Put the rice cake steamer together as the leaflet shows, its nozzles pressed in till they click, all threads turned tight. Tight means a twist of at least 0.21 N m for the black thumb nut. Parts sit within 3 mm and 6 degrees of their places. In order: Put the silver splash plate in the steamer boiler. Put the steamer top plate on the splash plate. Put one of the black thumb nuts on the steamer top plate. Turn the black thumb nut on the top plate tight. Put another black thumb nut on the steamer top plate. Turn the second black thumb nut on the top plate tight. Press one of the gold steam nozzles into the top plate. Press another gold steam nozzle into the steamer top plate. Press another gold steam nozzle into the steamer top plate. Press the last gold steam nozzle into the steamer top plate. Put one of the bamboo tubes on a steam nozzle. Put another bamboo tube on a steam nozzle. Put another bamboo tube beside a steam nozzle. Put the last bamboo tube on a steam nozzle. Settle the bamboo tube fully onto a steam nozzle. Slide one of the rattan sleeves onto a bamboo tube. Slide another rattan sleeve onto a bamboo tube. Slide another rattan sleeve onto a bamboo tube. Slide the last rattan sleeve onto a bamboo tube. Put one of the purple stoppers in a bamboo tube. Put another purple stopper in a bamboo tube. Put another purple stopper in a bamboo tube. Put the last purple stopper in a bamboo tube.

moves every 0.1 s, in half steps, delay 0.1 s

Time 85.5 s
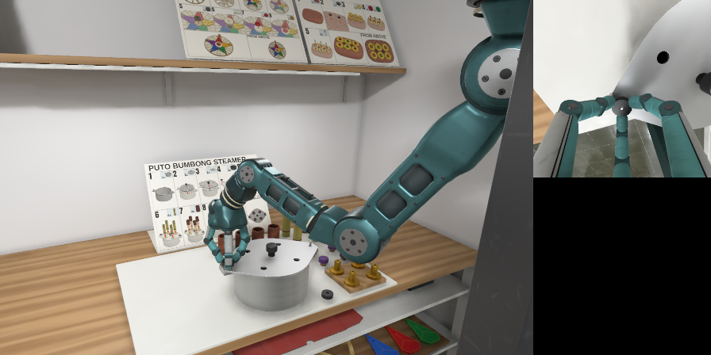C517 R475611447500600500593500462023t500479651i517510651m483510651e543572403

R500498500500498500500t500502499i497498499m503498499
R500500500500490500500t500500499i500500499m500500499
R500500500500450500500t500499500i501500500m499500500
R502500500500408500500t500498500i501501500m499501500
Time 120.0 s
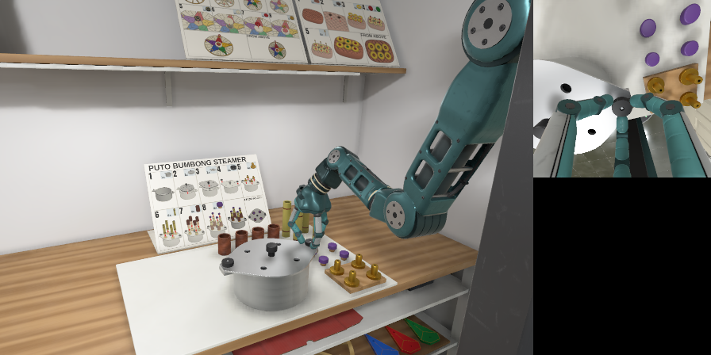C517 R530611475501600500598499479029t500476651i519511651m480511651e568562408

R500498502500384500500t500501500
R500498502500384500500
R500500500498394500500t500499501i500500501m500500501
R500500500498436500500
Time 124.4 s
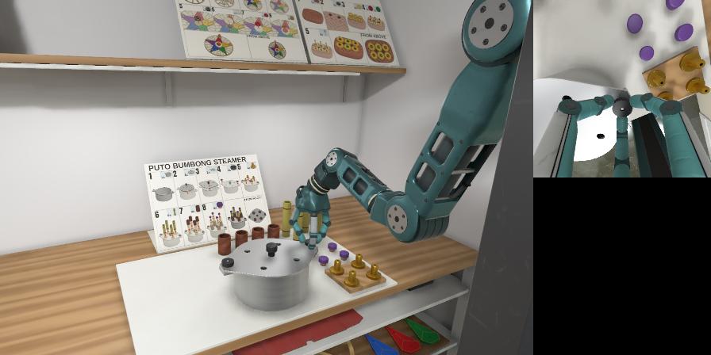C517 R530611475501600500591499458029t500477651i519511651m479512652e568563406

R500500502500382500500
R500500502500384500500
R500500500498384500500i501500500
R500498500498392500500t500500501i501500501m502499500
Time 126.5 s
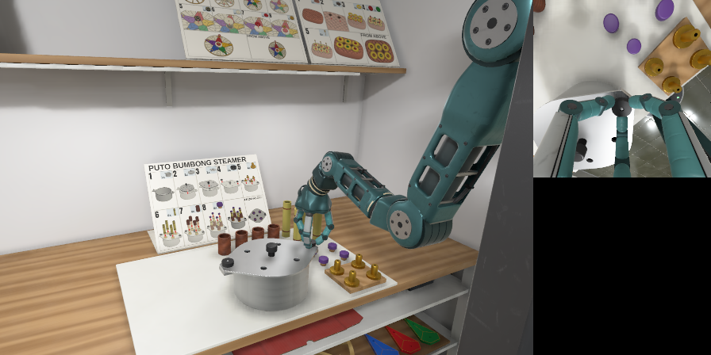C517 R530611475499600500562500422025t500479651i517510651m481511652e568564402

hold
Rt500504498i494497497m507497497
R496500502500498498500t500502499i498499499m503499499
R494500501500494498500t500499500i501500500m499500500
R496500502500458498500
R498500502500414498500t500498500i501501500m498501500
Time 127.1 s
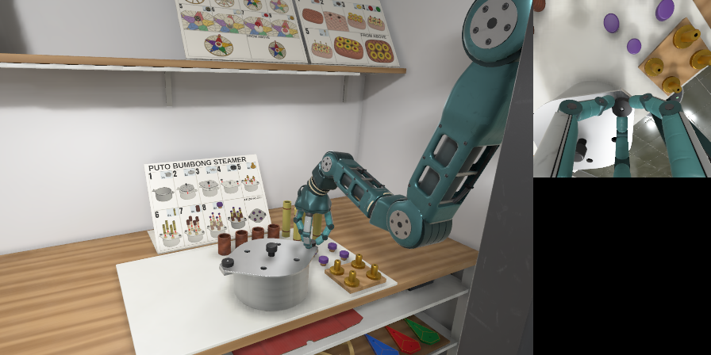C517 R530611475499600500564500423027t500478651i518511651m481511652e568564403

R500500502500390500500
R500500502500384502500
R500500502500384502500
R500500502500386500500
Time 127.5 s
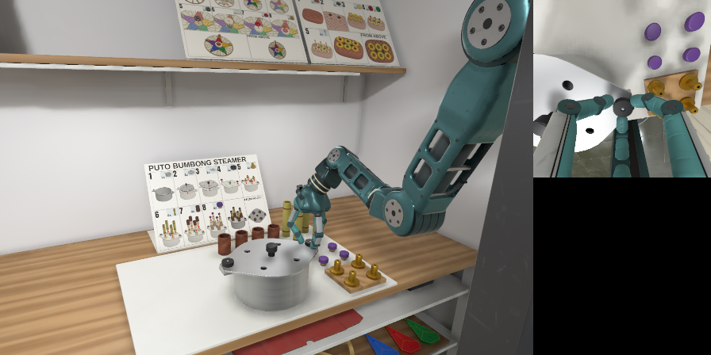C517 R529611475500600500599500486030t500477651i520512651m479512652e568561411

R500500500498386500500
R500500500498388500500t500499501i501501501m499501500
R500498500498424500500i501500501m501500500
R500498500498474498500t500505499i493496498m509495497
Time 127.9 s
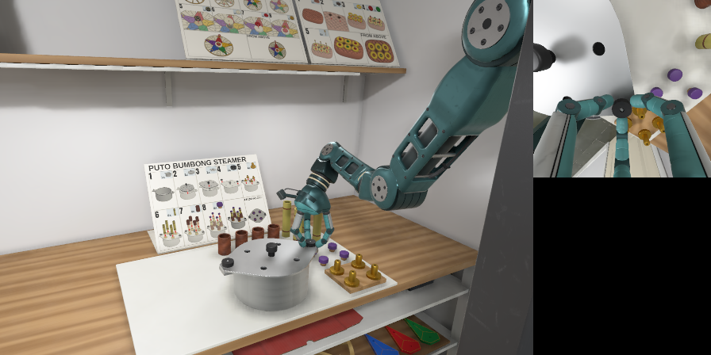C517 R529611476499600501576500565031t500476651i520512651m478513652e564553424

R502500500498534498500t500513495i483490492m518490492
R502500500500584498500t500518491i477487486m524486486
R500500498500610500500t500511495i487493493m518490491
R500500498500616500500t500506498i494496497m511494495
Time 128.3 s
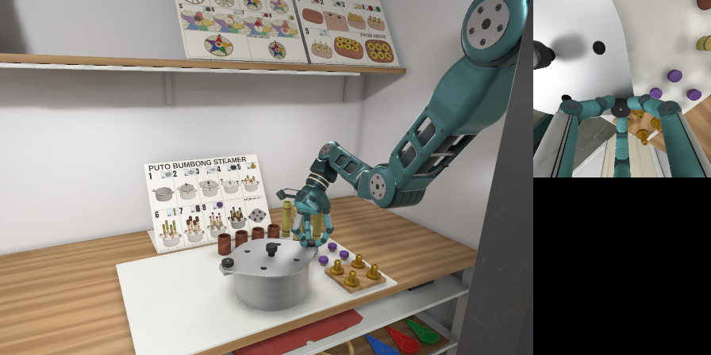C517 R529611476501600500586500551023t500479651i515509650m481511651e565555422

R498498498500614500500t500506497i492496496m512493494
R498498498502614500500t500508496i491495495m513492493
R498500498502616500500
R496500498502614500500t500506498i492495496m511493495
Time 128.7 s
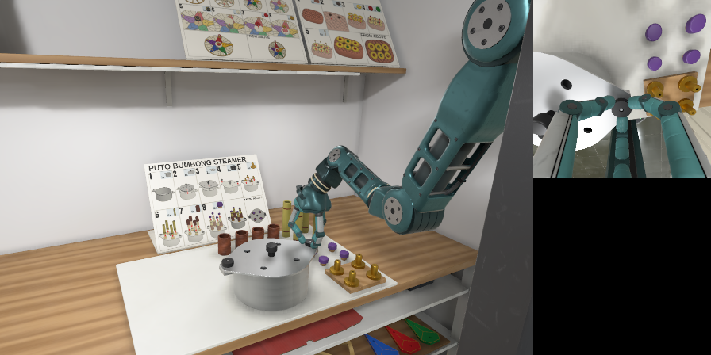C517 R530611476500600499595499468024t500479651i516509650m481511651e568562409

R494498499502576500500t500502499i497498498m504497498
R494498499502526500500t500499500i500500501m499500500
R496500500502464498500t500499500i501500500m499501500
R498500500500414498500t500498500m498501500
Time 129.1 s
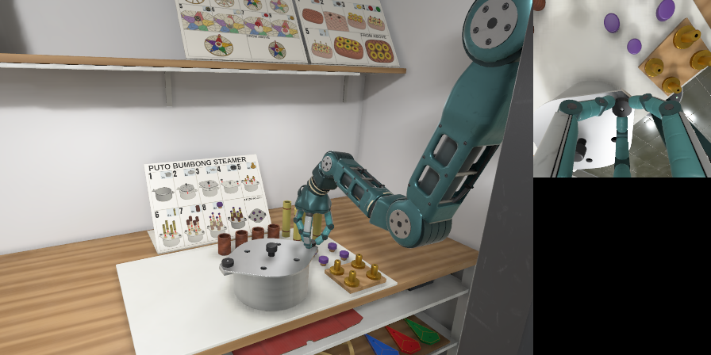C517 R530611475499600499564500423026t500479651i518510651m481511651e568564403

R498500502500390500500
R500500502500384502500
R500500502500384500500
R500500502500386500500t500501500i498499499
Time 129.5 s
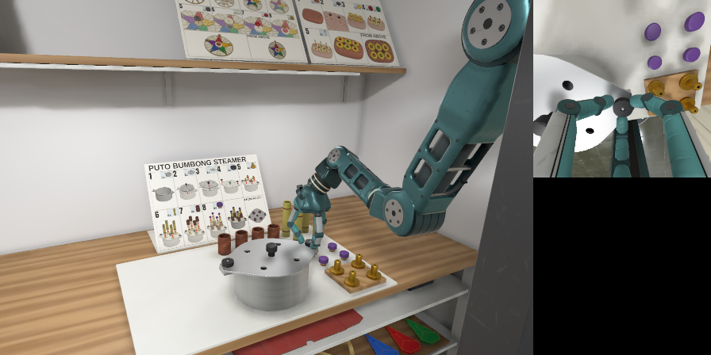C517 R529611475500600500599500486029t500477651i519511651m479512651e568561411

R498500502498386500500
R500500500498388500500t500498502i502501502m499500501
R500498500498424500500t500497501i502501501
R500498500498476500500t500505499i493496498m509495497
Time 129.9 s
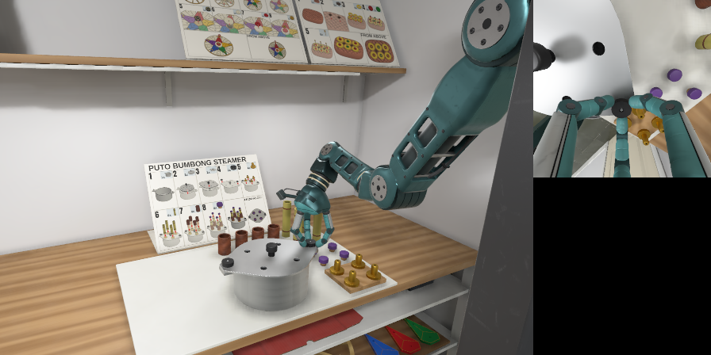C517 R529611476500600500575500566029t500477651i518511651m478513652e564553424

R502500500500536500500t500515494i482490491m519489491
R502500500500586498500t500519491i477487486m525486486
R500500498500610500500t500512494i486492492m518490490
R500500498500614500500t500508496i490494494m513492493
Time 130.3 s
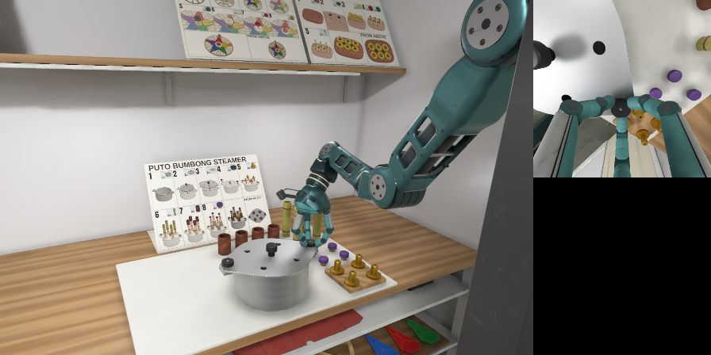C517 R529611476501600500586500551023t500479651i515509650m481511651e565555422

R498500498500614500500
R498500498502616500500t500509496i488493494m514492493
R498498498502616500500
R496498498502614500500
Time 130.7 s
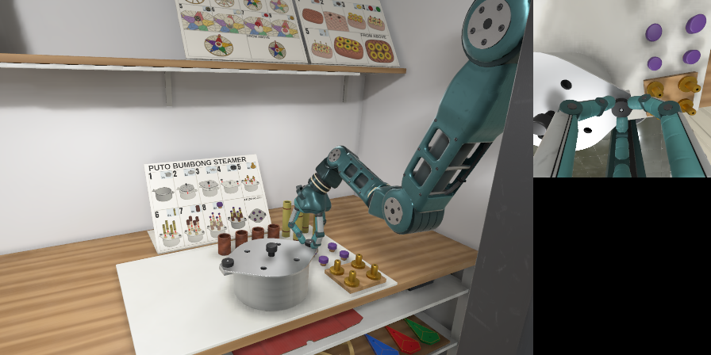C517 R530611476500600499595499468024t500480651i516509650m481511651e568562409

R494498499502576500500
R494498499504530500500
Rt500508497i488493494m513493494
hold
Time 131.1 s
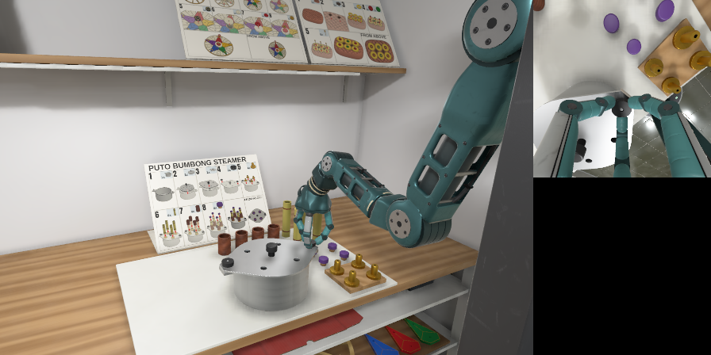C517 R530611475500600500563500422024t500480651i516509651m481511651e568564403

R494498501500500500500t500506498i490494495m511494495
Rt500503499i496498498m505497498
R492500499500496500500t500499500i501500500m499500500
R492500499500458500500
R496500500500414500500t500498500i501500500m498501500
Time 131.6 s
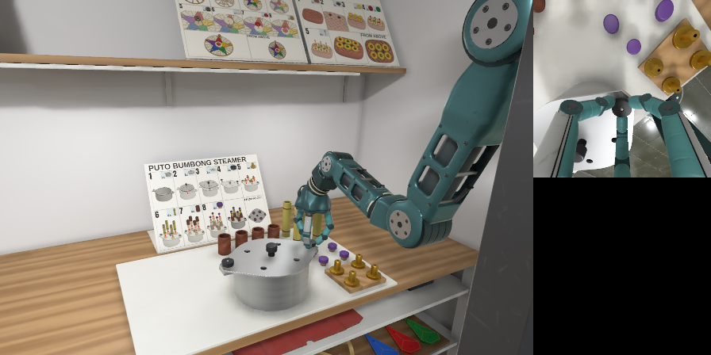C517 R530611475500600500563500423026t500479651i518510651m481511652e568564403

R498500502500390500500
R498500502500384500500i498499499
R498500502500384500500
R500500502498384502500i497498499
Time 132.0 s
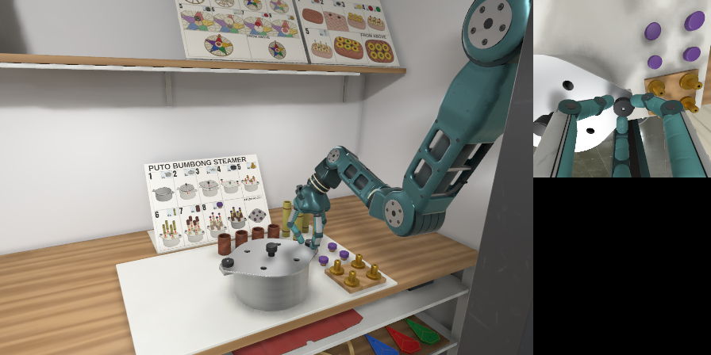C517 R529611475501600500599499486030t500477651i520512652m479512652e568561411

R500500502498386502500t500501500
R500498500500388500500t500498502i501500501m500500501
R498498500498424500500t500498501i500500501m501499500
R498500500498476500500t500505498i493496497m509495496
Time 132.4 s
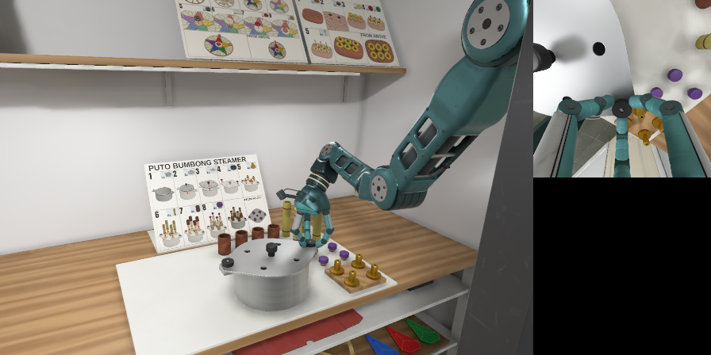C517 R529611475500600501575500566029t500477651i518511651m478513652e564553424

R502500500500536498500t500513494i484491492m518490491
R502500500500584498500t500515493i482489489m521488489
R500498498500610500500t500508497i489494494m514492493
R500498498500614500500t500506498i490495495m513493494
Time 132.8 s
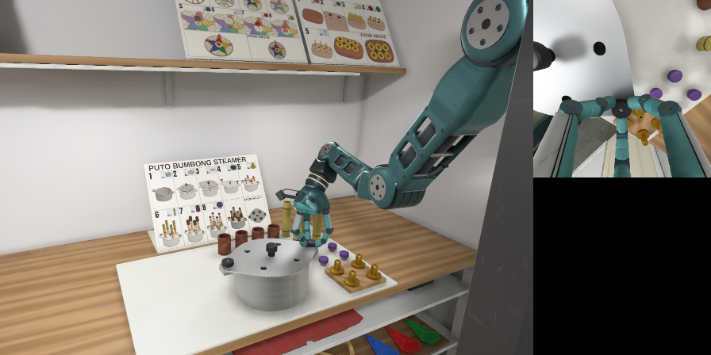C517 R529612476501600500586500551024t500480650i515509650m480512651e565555422

R500498498500616500500t500507497i489494494m514492493
R498498496502616500500t500508497i488493494m515491493
R496498496502616500500
R496498496502612500500t500507497i490494495m512493494
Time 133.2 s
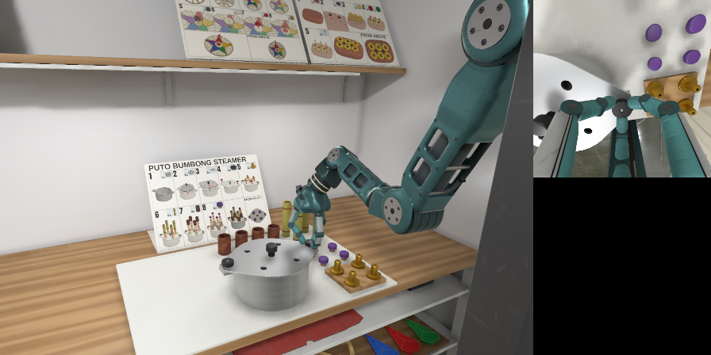C517 R530611476501600499595499467024t500480651i516509650m480511651e568562409

R494498497502574500500t500503499i495497498m505497498
R494498497502526500500t500499500i500500499m499500500
R494498497502466500500i500500499m498501500
R496500498500416500500t500498500i500500499m498501500
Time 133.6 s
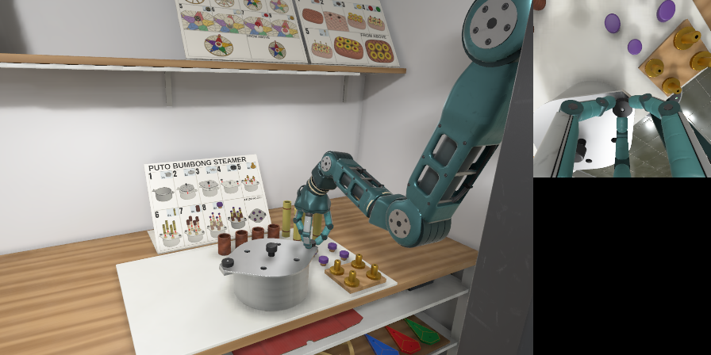C517 R530611476500600499564500423026t500480651i518510651m480511652e568564403

R498500500500390500500
R500500502500384500500m500500499
R500500504500384500500m501500500
R498500502498384500500i497498499
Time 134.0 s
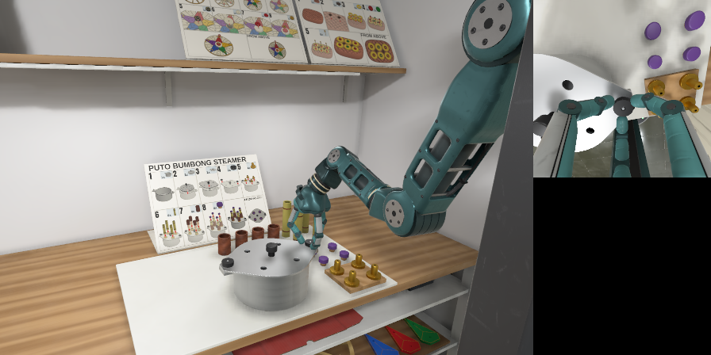C517 R529611475501600500599500486030t500478651i520512651m479512651e568561411

R498500502498384500500
R500500500498388502500t500498501i502501501m498501501
R500498500498426502500t500499501i500500501m502499500
R500498500498476500500t500505498i493496497m509495496
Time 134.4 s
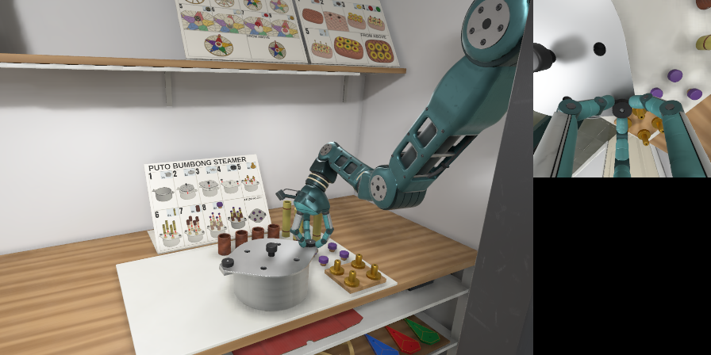C517 R529611475500600500575500566029t500478651i518511651m478513652e563553424

R502500500500536498500t500513495i484491492m519489491
R502500500500586498500t500517492i480488488m523486487
R500500500500608498500t500509496i486492492m517490491
R500500498500614500500
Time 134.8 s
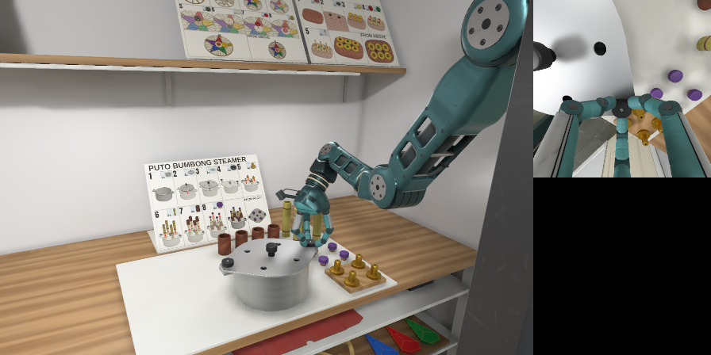C517 R529611476500600500586500550024t500481650i516509650m480512651e565555422

R500498498502616500500t500507497i488493493m515491492
R500498496502616500500t500506497i488493494
R498500496502616500500m515492493
R496500496502612500500
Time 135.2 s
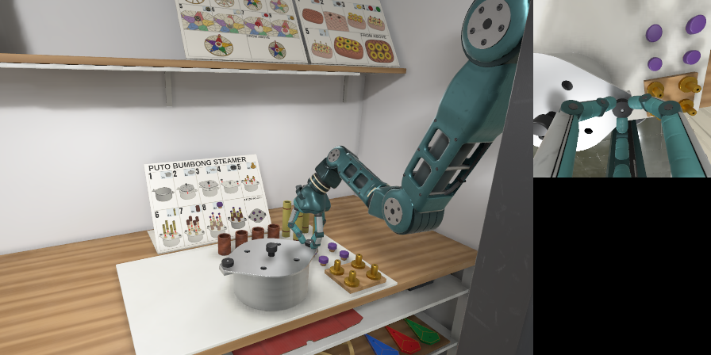C517 R530611476500600499594500467024t500481650i517510650m480512651e568562409

R494498497502576500500
R494498497502532500500i487493493m514493493
Rm513493493
hold
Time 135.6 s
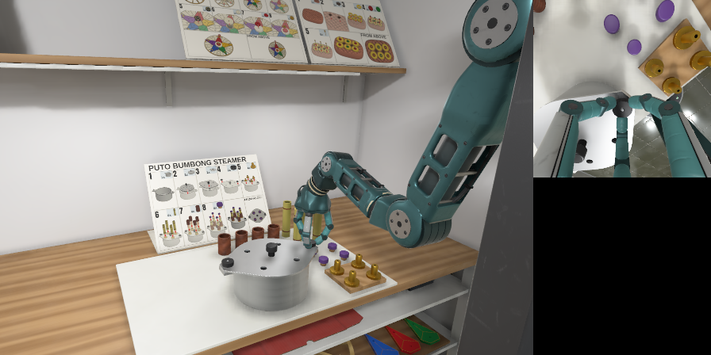C517 R530611476500600500562500422024t500481650i517510651m480511651e568564403

Rt500505498i489494495m512494495
R494498497500498500500t500502499i495497498m505498498
R494498495500494500500t500499500i501500500m499500500
R494500495500458500500t500499500
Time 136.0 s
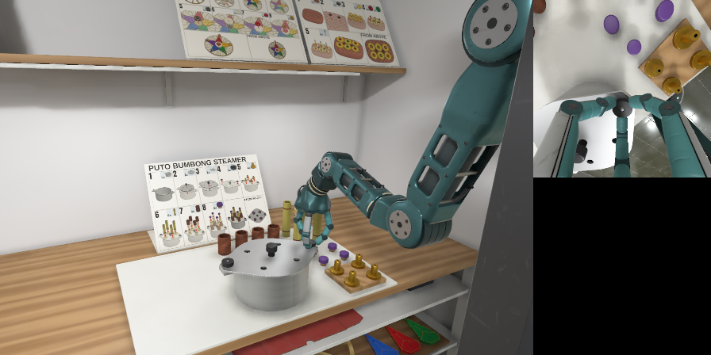C517 R530611476500600500563500422025t500480650i518510651m480511652e568564402

R496502496498414498500t500499500i500500499m498501500
R498502498498390498500t500499500i499499499
R498500502500386502500m499500500
R500498504500386502500
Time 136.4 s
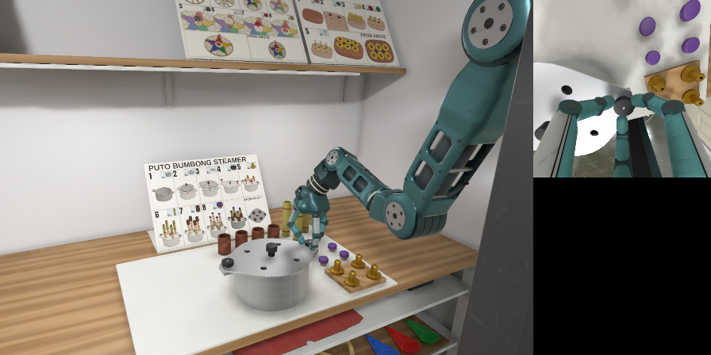C517 R529612475501600500597499475030t500479650i521512652m479512652e568563408

R500500502498386500500i497498499
R498500500498384500500
R498498500498388502500t500497502i502501501m500500501
R500498500498426502500i501500501
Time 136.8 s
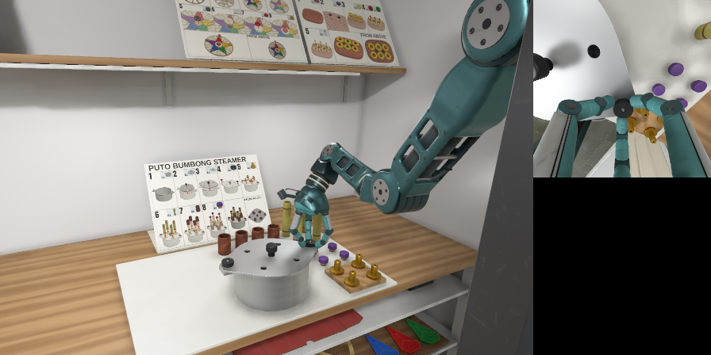C517 R529612475500600500581500558029t500478650i519511651m478512652e565556421

R500498500500476500500t500503499i493496498m508495497
R502500502500534498500t500512495i484491492m517490491
R500500502500586498500t500517492i479488488m523487487
R500500498500610500500t500511495i483490490m520489489
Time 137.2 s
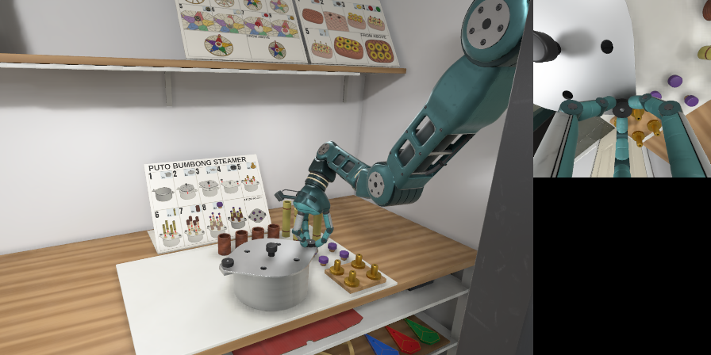C517 R529611475500600500580500559024t500481650i517510650m480512651e563553425

R500498498500614500500t500506497i488493493m515491492
R500498496500616500500i488493494
R498498496502616500500
R498500496502616500500t500507497i487492493
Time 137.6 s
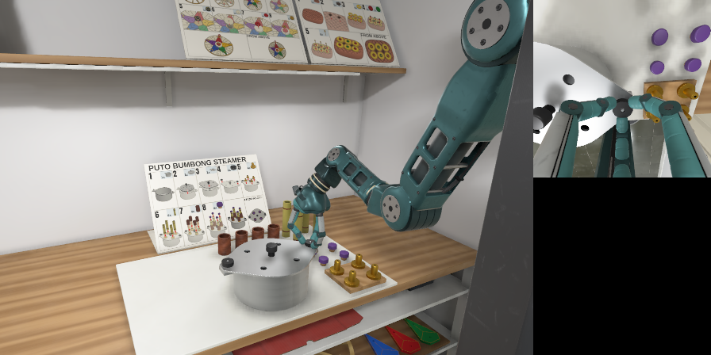C517 R529612476500600499597499478024t500481650i517510651m480511651e568561412

R497498494502612500500t500506497i488493494m513493494
R494498495502576500500t500503499i495497498m505497498
R494498495502526500500t500500499i501500500m499500500
R494498495500466500500t500499500m498501500
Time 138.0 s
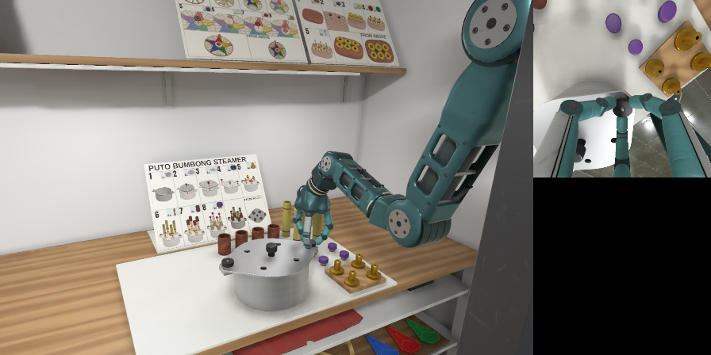C517 R530611476500600500564500423025t500481650i518510651m481511651e568564403

R496500496500414500500t500499500
R498502498500390500500i498499499
R500500502500386500500m500500501
R500498504500384502500m501500500
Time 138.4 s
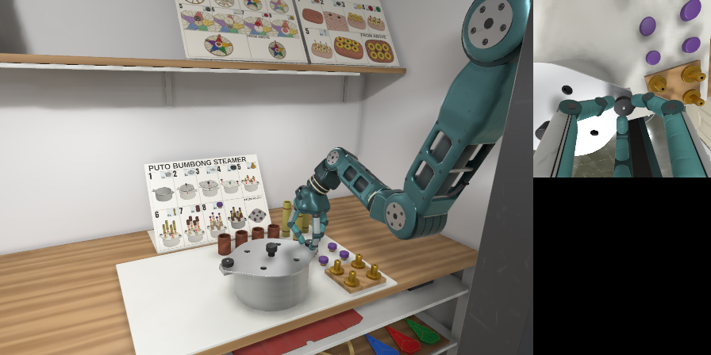C517 R529612475501600500597499475029t500479650i521512652m479512651e568563407

R498500502500384502500i497498499
R498500502500386500500i497498499
R498498500500390500500t500496502i501501501m498501501
R500498500498424500500i501500501m501500500
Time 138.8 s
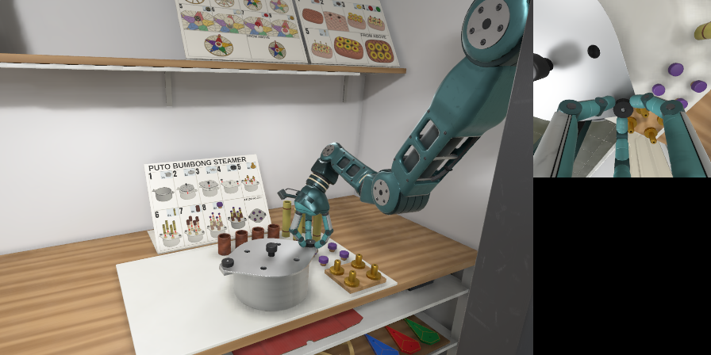C517 R529612475500600500582500558028t500479650i519511651m479512652e565556421

R500500502498474500500t500503500i494496498m508495497
R502500502500536498500t500512495i484491492m518490491
R502500502500586498500t500518491i477487486m525486486
R500500498500608500500t500513493i481489488m522487487
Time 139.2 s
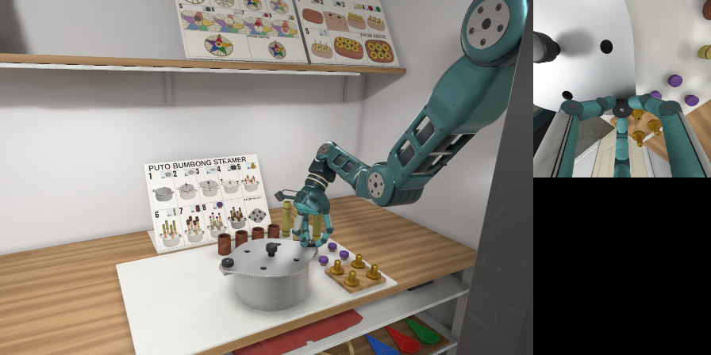C517 R529612475501600500580500559024t500481650i517510651m480511651e563553424

R500498498500616500500t500511495i483490490m520488489
R498498496502616500500i482489489m521488488
R498498496502614500500t500512494
R498498496502616500500
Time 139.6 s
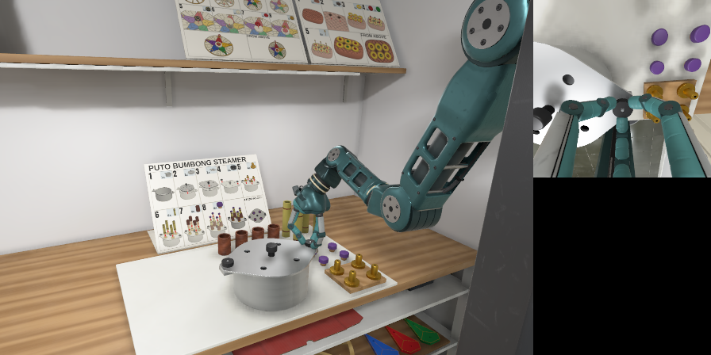C517 R529612476501600499598499478023t500482650i517510650m481511651e568561412

R496498496502614500500
R494498495502578502500
hold
R494496497502506500500
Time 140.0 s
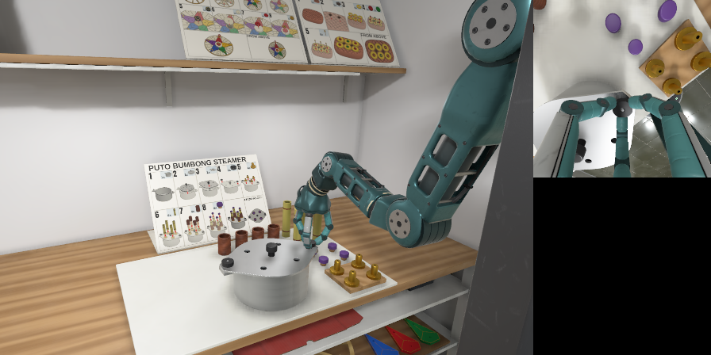C517 R530612476499600499563500422023t500482650i517510650m481511651e568564403

hold
hold
R498500498500500500500m520489489
hold
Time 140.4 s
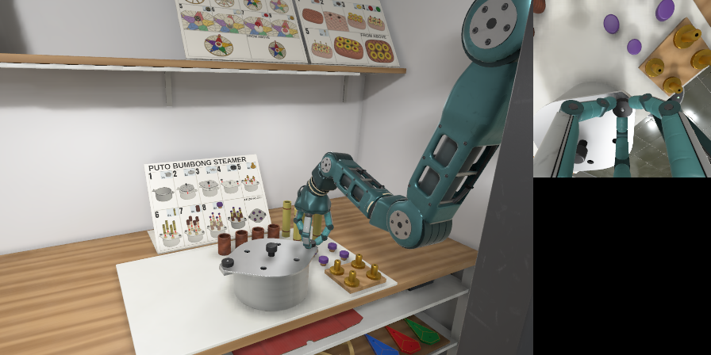C517 R530612476499600500562501422023t500482650i517510650m481511651e568564402

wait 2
Rt500511495i482489490m519490490
R494498497500498498500t500505498i491495496m510495496
R492498495500488498500t500499500i500500501m501500500
R494498495500448498500i501500500m499500500
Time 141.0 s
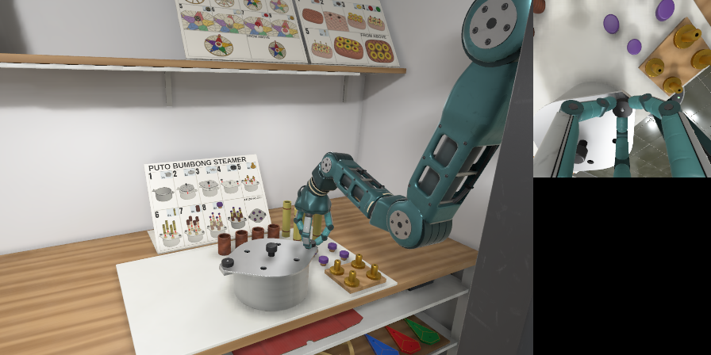C517 R530612476499600500562500422024t500481650i517510651m481511651e568564402

R496500496498408500500t500498500i500500499m498501500
R498500498498388500500
R498500502500384502500m499500500
R498500504500386502500
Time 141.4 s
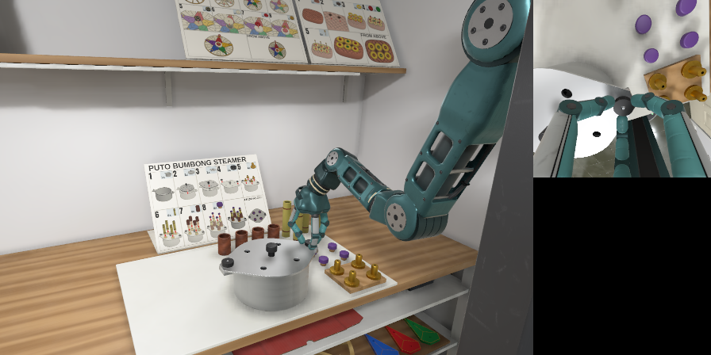C517 R529612475501600499595499469029t500479650i521512652m480512651e568562408

R500500502500384500500
R500498500500384500500i497499499
R498498500498394500500t500498502i502501501m498501501
R498498502498434500500t500499501i498499500m503498499
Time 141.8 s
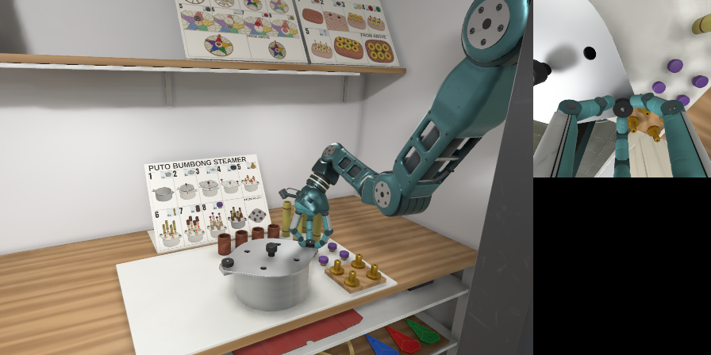C517 R529612475500600500585500553028t500479650i519511651m479512652e565555421

R500500502498486500500t500507497i489494495m513492494
R502500500500546500500t500516493i480488489m523487488
R502500500500592498500t500516492i479488487m524486486
R500500498500612500500
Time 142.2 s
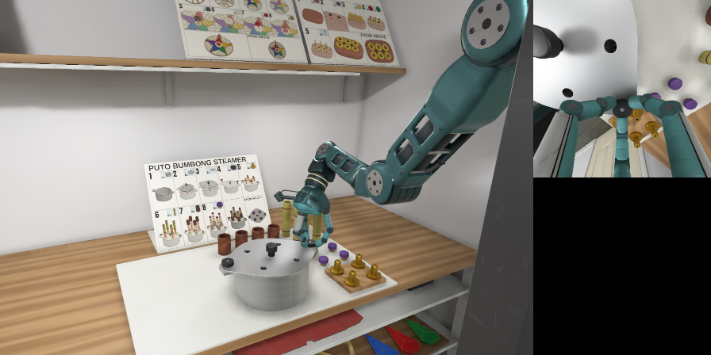C517 R529612475500600500577500564024t500482650i517510650m480512651e564553424

R500498498500616500500i480489488
R500498498500616500500t500512494
R498500496502616500500
R498498496502616500500
